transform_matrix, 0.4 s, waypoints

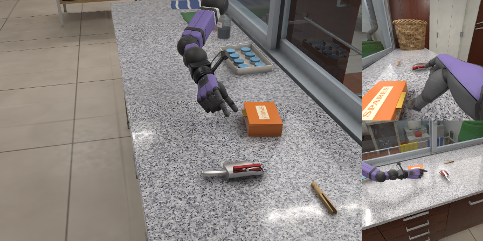R 472 -78 990, 57 49 -66, 81 -49 34, 65, tips 15 -10 122, 16 103 119, 6 37 87, -9 32 79, -18 32 70. Base. Camera 1412 -404 1564, -84 16 -52, 20 98 -2
matrix: 0.154 0.806 0.571 0.472 0.722 -0.486 0.492 -0.078 0.674 0.336 -0.657 0.990; gripper: 0.065; thumb: 0.015 -0.010 0.122; index: 0.016 0.103 0.119; middle: 0.006 0.037 0.087; ring: -0.009 0.032 0.079; little: -0.018 0.032 0.070
base: 0.000 0.000 0.000

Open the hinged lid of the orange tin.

matrix: 0.156 0.805 0.572 0.493 0.723 -0.488 0.490 -0.062 0.673 0.337 -0.658 0.972; ring: -0.009 0.031 0.078; little: -0.018 0.032 0.071
